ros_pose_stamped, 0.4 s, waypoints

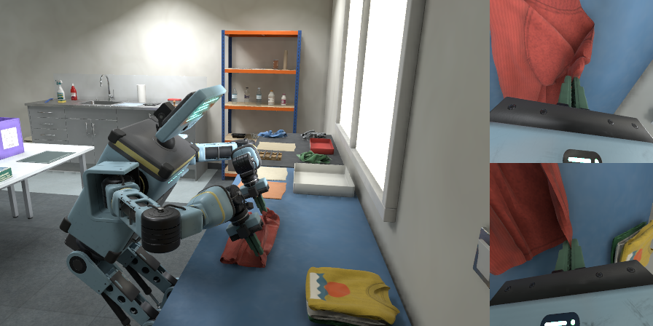R 530 -199 57, 49 -1 -87, 87 0 49, 4. L 509 93 82, 41 0 -91, 91 1 41, 4. Base. Camera 662 -1271 662, -16 95 -27, 99 17 2
right_pose: {position: {x: 0.5305, y: -0.1995, z: 0.0571}, orientation: {x: 0.684, y: 0.683, z: 0.177, w: 0.184}}
right_gripper: {position: 0.0036}
left_pose: {position: {x: 0.5093, y: 0.0930, z: 0.0815}, orientation: {x: 0.687, y: 0.696, z: 0.148, w: 0.148}}
left_gripper: {position: 0.0036}
base: {forward: 0.0000, left: 0.0000, turn_left: 0.000}

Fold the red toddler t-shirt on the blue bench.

right_pose: {position: {x: 0.5236, y: -0.2007, z: 0.0439}, orientation: {x: 0.673, y: 0.671, z: 0.217, w: 0.222}}
right_gripper: {position: 0.0051}
left_pose: {position: {x: 0.4797, y: 0.0921, z: 0.0568}, orientation: {x: 0.681, y: 0.688, z: 0.181, w: 0.176}}
left_gripper: {position: 0.0054}
base: {forward: 0.0001, left: -0.0002, turn_left: 0.000}
